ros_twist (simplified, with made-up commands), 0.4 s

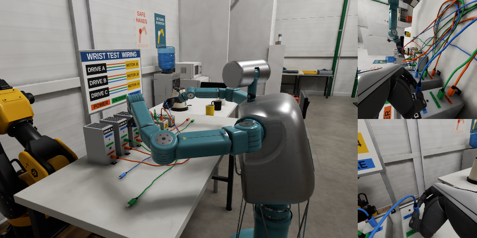R 769 -346 120, 49 58 -65, 77 -64 0, 3, tips 17 34 107, 19 58 108, 6 46 62. L 698 154 158, 65 0 -76, 0 100 0, 3, tips 19 -33 107, 18 -58 108, 6 -45 62. Base. Camera 37 1037 530, 39 -87 -30, -91 -40 -2

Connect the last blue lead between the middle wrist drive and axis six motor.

right_twist: {linear: {x: 0.021, y: 0.005, z: -0.004}, angular: {x: 0.00, y: 0.00, z: 0.00}}
right_gripper: {position: 0.000}
right_thumb: {thumb_x: 0.000, thumb_y: 0.000, thumb_z: 0.000}
right_index: {index_x: 0.000, index_y: 0.000, index_z: 0.000}
right_middle: {middle_x: 0.000, middle_y: 0.000, middle_z: 0.000}
left_twist: {linear: {x: 0.005, y: 0.002, z: -0.024}, angular: {x: 0.01, y: -0.02, z: -0.03}}
left_gripper: {position: 0.000}
left_thumb: {thumb_x: 0.000, thumb_y: 0.000, thumb_z: 0.000}
left_index: {index_x: 0.000, index_y: 0.000, index_z: 0.000}
left_middle: {middle_x: 0.000, middle_y: 0.000, middle_z: 0.000}
cmd_vel: {linear: {x: 0.000, y: 0.000}, angular: {z: 0.000}}
